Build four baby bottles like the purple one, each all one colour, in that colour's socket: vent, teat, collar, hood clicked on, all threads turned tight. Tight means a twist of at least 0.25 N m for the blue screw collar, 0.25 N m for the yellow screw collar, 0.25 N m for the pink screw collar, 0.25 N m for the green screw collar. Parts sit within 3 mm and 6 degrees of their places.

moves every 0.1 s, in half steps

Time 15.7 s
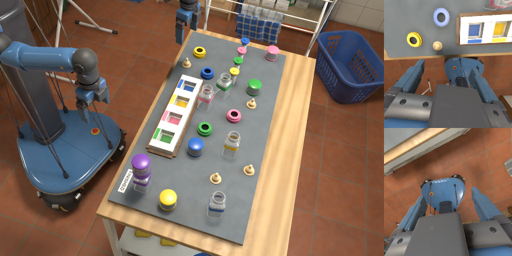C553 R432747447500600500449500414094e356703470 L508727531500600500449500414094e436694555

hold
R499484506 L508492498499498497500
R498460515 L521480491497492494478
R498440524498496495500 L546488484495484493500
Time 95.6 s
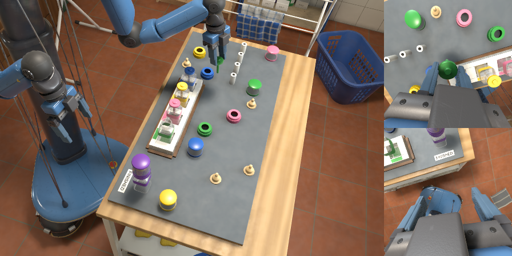C553 R429722409530595487461500408094e352714442 L537730499519597489429506430038e458711509

L434492417496500495500
L434490417495500497500
L434490417495500497500
L435492415494502499500
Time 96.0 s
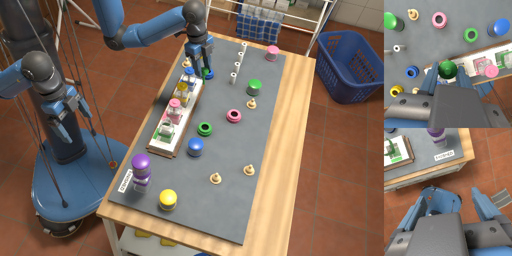C553 R429722409530595487461500408094e352714442 L522728481522596486429506430038e445714507

L433492415
L433490415495500502500
L435490415493500501500
L435490415493502501500
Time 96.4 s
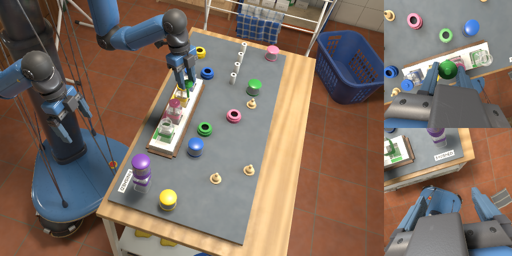C553 R429722409530595487461500408094e352714442 L508725462523596482429504430038e439714507

L436490414492502502500
L434494413494500503500
L438500417495500504500
L456518434501502507500
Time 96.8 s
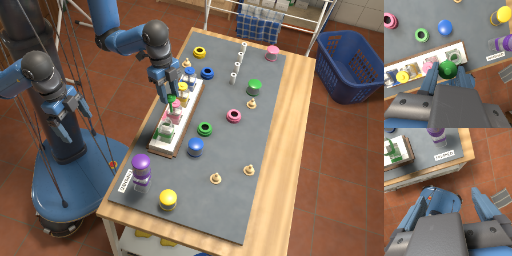C553 R429722409530595487461500408094e352714442 L495725444520596479429500430038e438714506

L475534454506502510500
L490526476505500507500
hold
hold
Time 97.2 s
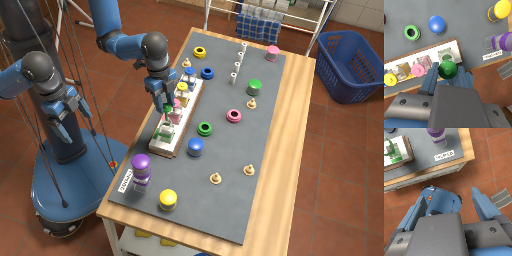C553 R429722409530595487461500408094e352714442 L493729439516597482429499430038e440714503

hold
L501516498505500503500
L502536497511500509500
L503550495511500509500
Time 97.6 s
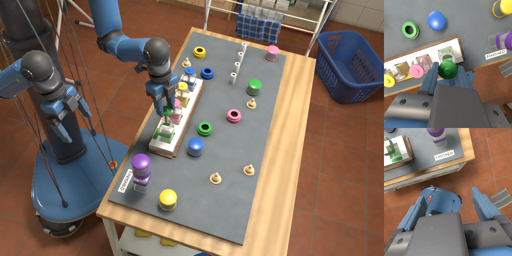C553 R429722409530595487461500408094e352714442 L493734439512598487429499430038e441714502

L503558495508500507500
L502550497
L500538500502500501500
L498526503
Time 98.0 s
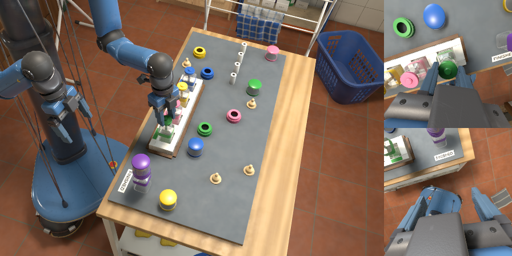C553 R429722409530595487461500408094e352714442 L493744438510599490429500430038e440714503

L499518502
L500510500
hold
hold
L500500500500500500516
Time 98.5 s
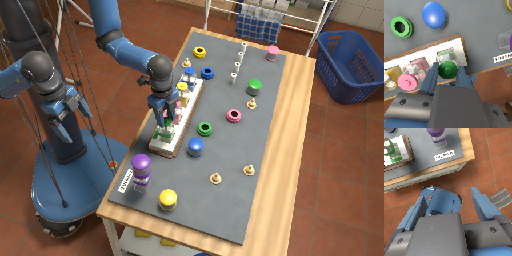C553 R429722409530595487461500408094e352714442 L493747438510599489429500430038e440714504

hold
hold
hold
hold
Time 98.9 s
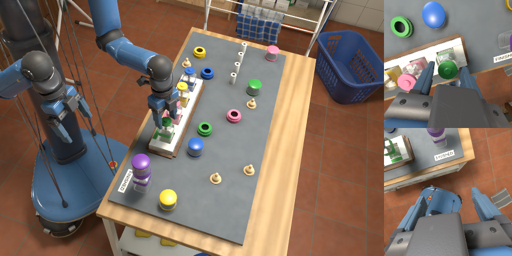C553 R429722409530595487461500408094e352714442 L493747438510599489429500430054e440714504

hold
L503484502
L512458507500496500500
L533456519499486497494
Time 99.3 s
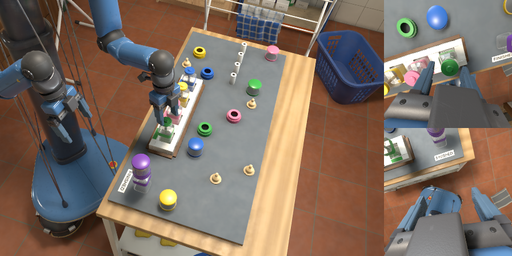C553 R429722409530595487461500408094e352714442 L495741440511599489430500428054e441714502

L563480535501472498500
L583504549500464500500
L589518550500462500500
L586524551500460500500
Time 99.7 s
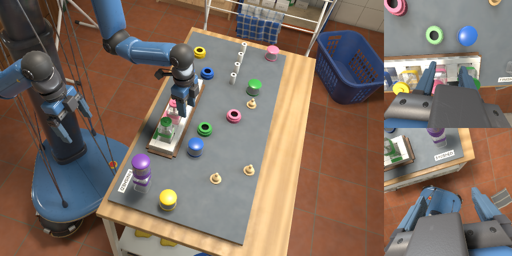C553 R429722409530595487461500408094e352714442 L513742450513599493452500412048e446713500

L586524551500462500500
L586524551501462498500
L587524549501462498500
L587526549501462498500
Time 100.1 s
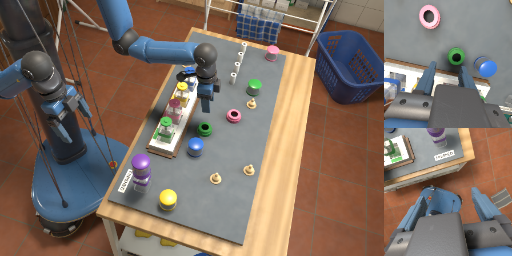C553 R429722409530595487461500408094e352714442 L533748461514599497480500402048e454712499

L587526549501462498500
L585524550500462500500
L585524550500462500500
L587524549501462498500
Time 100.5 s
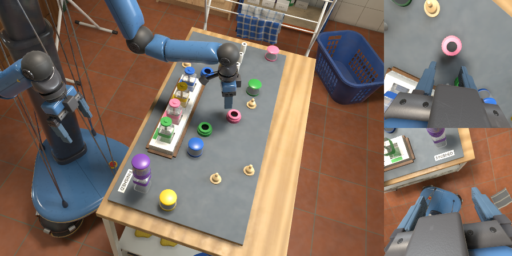C553 R429722409530595487461500408094e352714442 L552754473514599502509500400048e467708498

L587524549501462498500
L586524548501462498500
L587524549501462498500
L580522545499464497500
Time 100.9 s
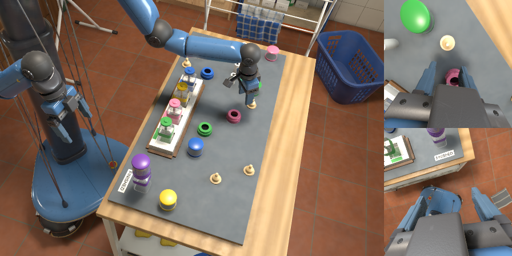C553 R429722409530595487461500408094e352714442 L571759484513599506538501407048e483700498

L566518537499470497500
L544512524500480500500
L517504510
hold
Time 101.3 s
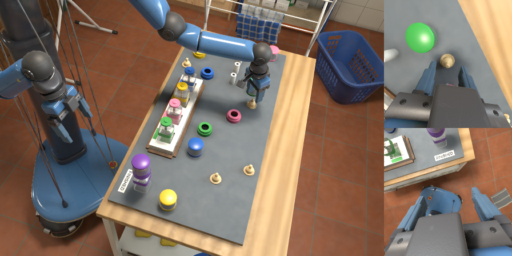C553 R429722409530595487461500408094e352714442 L578761488512599507549500413048e493692498

L498498499
hold
L500510500
L502530501
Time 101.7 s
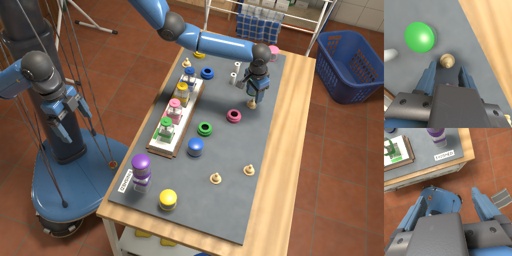C553 R429722409530595487461500408094e352714442 L578763488513599507549500413048e493692498

L502542501
L500544500499500497500
L500538500
L499528502
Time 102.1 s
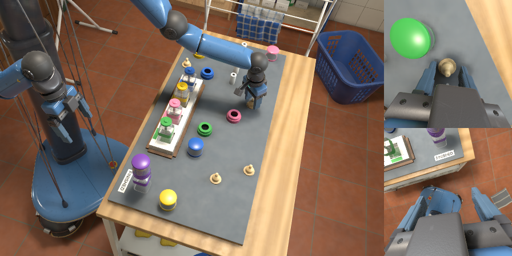C553 R429722409530595487461500408094e352714442 L579772488514599507549500413048e495691498

L499514502
L500506500
hold
hold
L500498500500500500471
